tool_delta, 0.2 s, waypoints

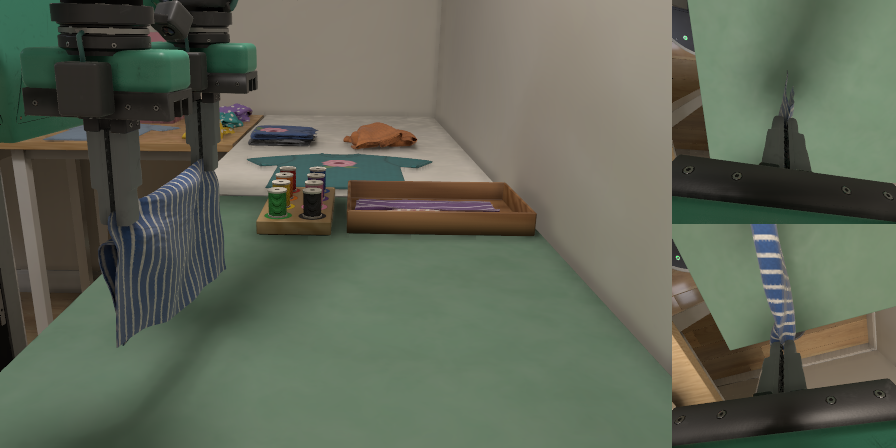R -170 135 475, -2 100 0, 99 2 -14, 2. L -142 134 671, -1 100 1, 99 1 -12, 2. Base. Camera 321, 0 29 96, 100 -1 0

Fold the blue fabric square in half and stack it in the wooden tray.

R525510496501500505498 L524519496502501505498 B500500500
